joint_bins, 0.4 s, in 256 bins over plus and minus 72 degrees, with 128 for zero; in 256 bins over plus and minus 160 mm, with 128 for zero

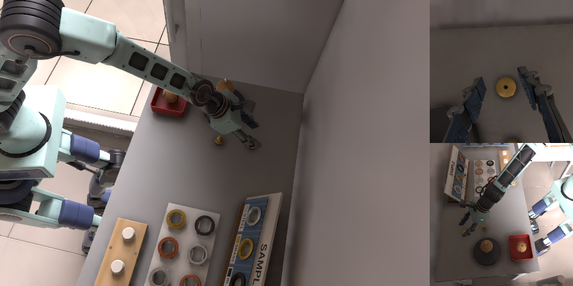R joints 13 34 15 106 -50 8 -136, 671 -12 71, 58 0 -81, 0 -100 0, 55. Torso joints 331. Camera 512 -493 952, 5 46 -89, 100 -6 2

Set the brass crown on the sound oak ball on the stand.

124 130 122 128 126 124 131 101 128
